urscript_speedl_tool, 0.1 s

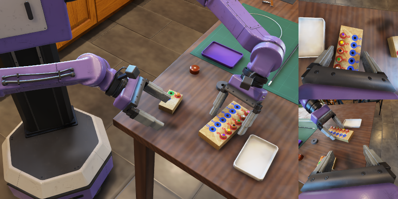R 38 687 579, 84 50 -20, -22 0 -97, 88. L 227 742 591, -41 82 -40, -70 0 71, 86. Camera 1564, 1 74 67, 100 -1 0

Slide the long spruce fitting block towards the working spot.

speedl(in_tool([0.000, 0.000, 0.000, 0.00, 0.00, 0.00]), a=5) # right
rq_move(16) # right
speedl(in_tool([0.000, 0.000, 0.000, 0.00, 0.00, 0.00]), a=5) # left
rq_move(130) # left
